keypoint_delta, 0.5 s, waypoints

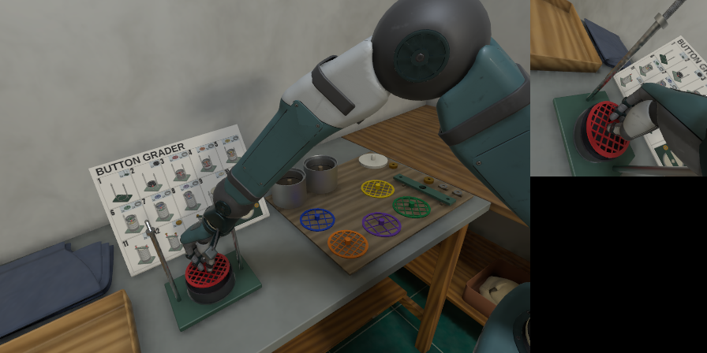R -194 501 471, 0 100 0, -88 0 48, 6, tips 15 36 125, 21 55 125, 4 57 126. Base. Camera 586, -6 51 86, 99 11 0

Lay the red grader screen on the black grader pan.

R499506499496500504506500498t500510497i499495498m501494497 B500500500
